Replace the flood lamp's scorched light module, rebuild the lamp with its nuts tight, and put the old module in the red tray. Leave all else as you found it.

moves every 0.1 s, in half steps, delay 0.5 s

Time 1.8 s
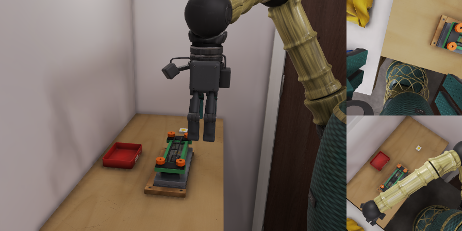C521 R518566396501600500517500599112e580489497

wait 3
R500502500e497492501
Re496484500
Re494480499
Re494480499
Re492478498
Re492474498
Re490470497
Re490468497
Re488466496
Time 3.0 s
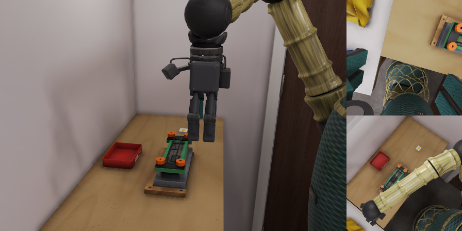C521 R518566396501600500517500599112e579486497

Re487466495
Re487464495
Re487464495
Re488464493
Re488466493
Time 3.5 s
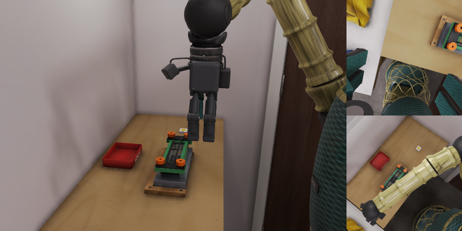C521 R518566396501600500517500599112e577479497

Re488466493
R498500499e486466492
Re486466492
Re486466492
Re487466491
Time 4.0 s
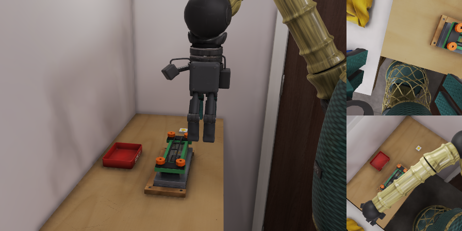C521 R518566396501600500517500599112e574470495

Re487468491
Re489472494
R500498500e491478495
Re493482496
Re495486497
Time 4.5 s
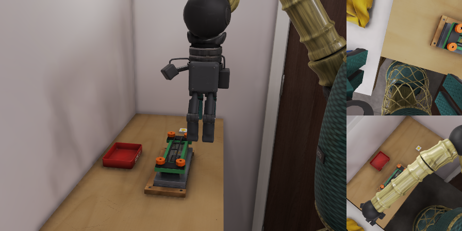C521 R518566396501600500517500599112e569459493

hold
Re498492499
hold
hold
hold
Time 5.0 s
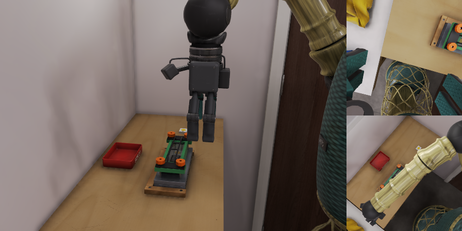C521 R518566396501600500517500599112e567454491

hold
hold
R501498503 B500500502
R500498504 B500500504
R498498508500502500500 B500500508
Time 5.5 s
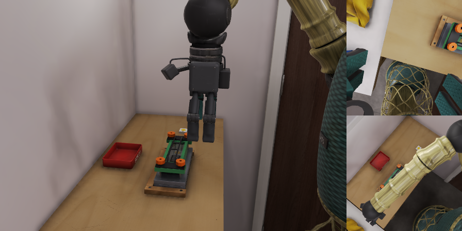C521 R518566396501600500517500599112e566452491

R497500510 B500500512
R498500512500504500500 B500500515
R498500517500504500500 B500500517
R496498525500506500500 B500500519
R493500530500506500500 B500500521
R494500533500506500500 B500500522
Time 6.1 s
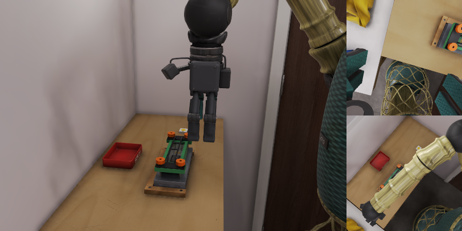C521 R518566395501600500515500599112e565452490

R494500533500508500500e506498526 B500500522
R492498536500508500500e507498529 B500500522
R493500539500508500500e508498527 B500500522
R494500537502508501500e510498528 B500500521
R493498535502508501500e509498525 B500500518
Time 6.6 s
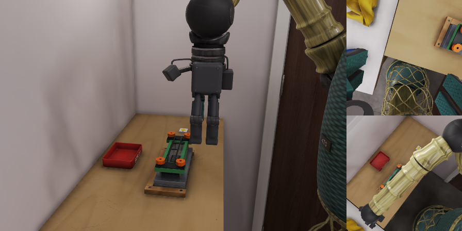C521 R519566392501600500514500599112e563451489

R493498535500508500500 B500500516
R494498533500508500500 B500500514
R494500528500506500500 B500500511
R495500522501504498500 B500500507
R497500519500504500500
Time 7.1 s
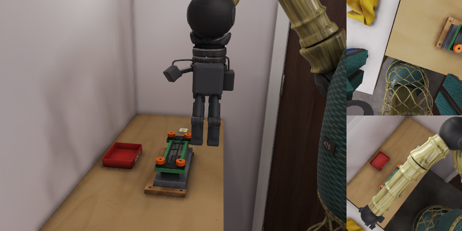C521 R519566392500600500513500599112e560451489

R498500517500504500500
R498498512
R499500506500502500500
R498500504
hold
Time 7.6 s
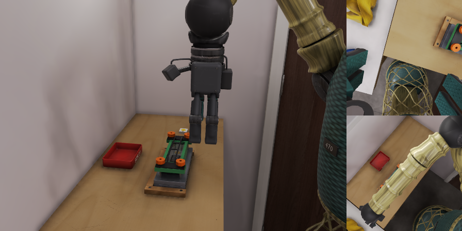C521 R518566394501600500515500599112e559450492

hold
hold
R499500502500500500495
R491506513500502500500
R480512528501506503484
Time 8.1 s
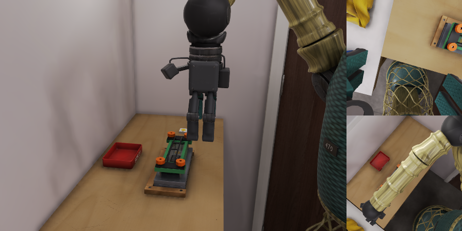C521 R518566396501600500517500599112e560450493

R464520551501508503500
R452526568500512500487e489516542
R444532579500514500500e484522551
R440534582500514500486e486522547
R440534582500514500500e488520544
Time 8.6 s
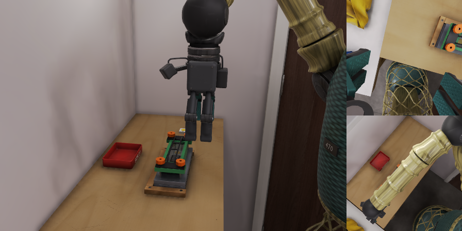C521 R517567399501600500518500598105e560450494

R443532581502514501487e489520542
R444532579502514501500e491522538
R447530574502512501495e491522534
R457522559502510501500
R473514538502506501500
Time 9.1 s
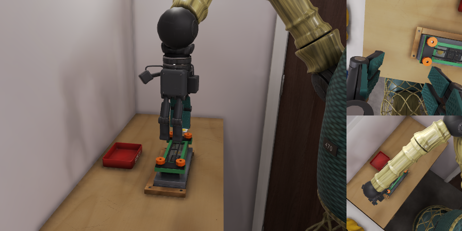C521 R503574418501600499529501596072e557454505

R487508516
R496502503
hold
hold
hold
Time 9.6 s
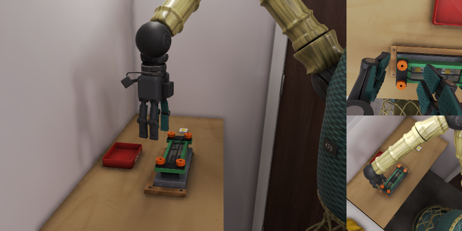C521 R490582437501600500540500592056e554460516

hold
hold
R501498498
hold
hold
hold
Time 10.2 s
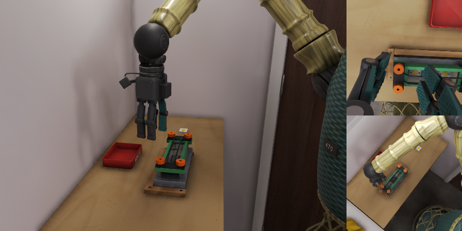C521 R489583438500600500540500592056e554460515

R501512498499502502478
R503528495
R504546493498500499500e476514489
R505558491e468520487
R504560493e471518482
R503550495e476514481
R503536495e484510487
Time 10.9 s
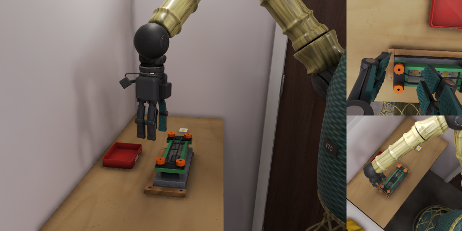C521 R489583438500600500541500591056e554460515

R504526497e489508492
Re495504497
R500502500500500500482
hold
hold
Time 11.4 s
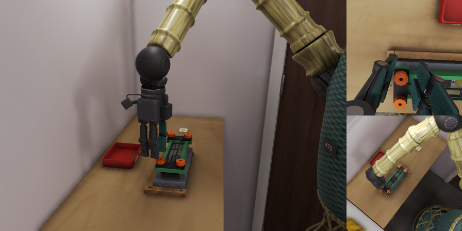C521 R490598436500600499541500591034e546465510

hold
R499500497499492502500
R498500490501450503500
R498500483502406501500e472546544
R500500479500384500500e464560554
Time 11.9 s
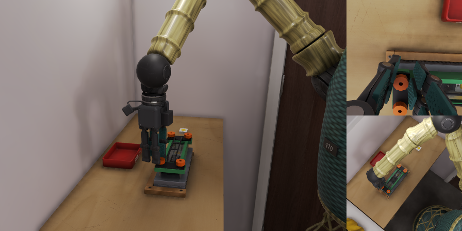C521 R491601436500600499541500591025e546465510

R502500479500380500500e466560550
R509500480499380502500e471558546
R512500482500382500500e477554542
R515500485500384500500e480550537
R517500489500386500500e483546536
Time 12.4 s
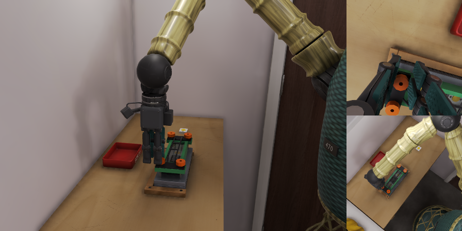C521 R490601434500600500496500600024e541473516

R520500493498386499500e486544538
R521500495498388499500e489544537
R517500498500416500500e492534528
R510500498500456500510e497518514
R499500497498518499508e502496496
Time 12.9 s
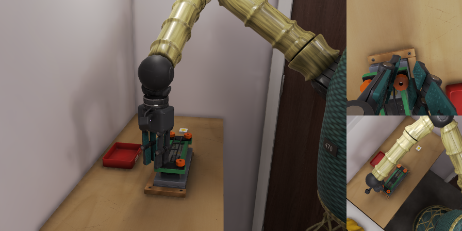C521 R493601430500600501414500551024e536484525

R488500498498578499500
R482498499498608499500e511462472
R483500502498614499500e511464472
R482500508498612499500e515460472
R484500512498614499500e519456469
